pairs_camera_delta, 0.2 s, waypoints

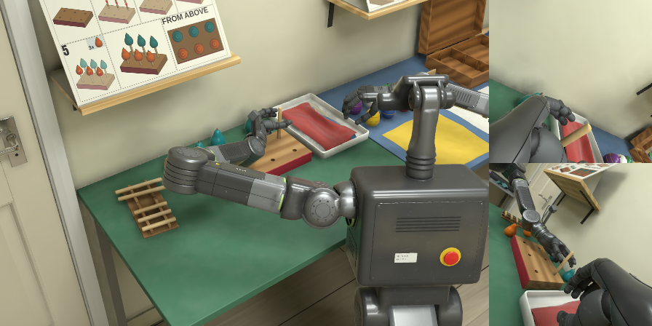R 333 -139 1708, -49 65 57, -86 -44 -25, 26, tips 15 26 125, 21 67 126, 4 68 125, -12 68 122, -27 69 109. L 113 -141 1737, 82 -27 50, 57 43 -70, 61, tips 15 -9 124, 24 -83 126, 6 -87 125, -10 -40 66, -21 -39 60. Base. Camera 1083, 0 -78 -62

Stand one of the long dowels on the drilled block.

R: position x=+0 y=+0 z=+0 grip=+1 thumb thumb_x=+0 thumb_y=+0 thumb_z=+0 index index_x=+0 index_y=+1 index_z=+0 middle middle_x=+0 middle_y=+0 middle_z=+0 ring ring_x=+0 ring_y=+0 ring_z=+0 little little_x=+0 little_y=+0 little_z=+0 | L: position x=-1 y=-3 z=-4 rotation rx=+1.1 ry=-0.3 rz=+0.3 grip=-19 thumb thumb_x=+0 thumb_y=-11 thumb_z=+0 index index_x=+0 index_y=+11 index_z=+0 middle middle_x=+0 middle_y=+12 middle_z=+0 ring ring_x=+0 ring_y=+0 ring_z=+0 little little_x=+0 little_y=+0 little_z=-1 | base forward=+0 left=+0 turn_left=+0.0
